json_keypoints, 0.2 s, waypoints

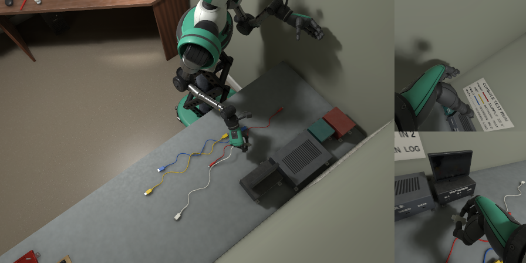R 344 -442 70, 53 11 -84, 18 -98 -2, 6, tips 19 32 107, 18 60 108, 6 45 63, -10 43 56, -22 42 51. L 476 9 436, 50 -86 -12, -85 -51 11, 96, tips 15 12 123, 21 -106 124, 4 -106 125, -13 -107 122, -28 -104 102. Base. Camera 324 -968 1465, -17 35 -92, 95 32 -6
{"right": {"points": [280.2, -455.7, 170.9, 341.4, -429.3, 70.3, 346.0, -454.6, 69.8], "thumb": [18.6, 31.7, 106.6], "index": [18.0, 60.0, 108.4], "middle": [6.2, 44.9, 63.0], "ring": [-9.9, 43.0, 55.9], "little": [-21.7, 41.8, 50.8]}, "left": {"points": [415.7, 112.1, 450.4, 426.3, -20.5, 442.6, 525.2, 38.9, 430.1], "thumb": [15.0, 12.0, 123.1], "index": [21.1, -105.7, 124.2], "middle": [4.0, -106.2, 125.3], "ring": [-12.5, -106.8, 121.6], "little": [-28.1, -104.4, 102.2]}, "base": [0.0, 0.0, 0.000]}

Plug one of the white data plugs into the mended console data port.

{"right": {"points": [300.9, -421.1, 165.6, 364.7, -411.8, 64.0, 363.5, -431.7, 63.3], "thumb": [18.5, 39.1, 102.2], "index": [20.2, 49.5, 102.9], "middle": [6.2, 44.1, 63.6], "ring": [-10.3, 42.6, 56.0], "little": [-21.3, 41.8, 50.7]}, "left": {"points": [416.0, 112.0, 450.2, 426.6, -20.6, 442.4, 525.5, 38.7, 429.8]}}
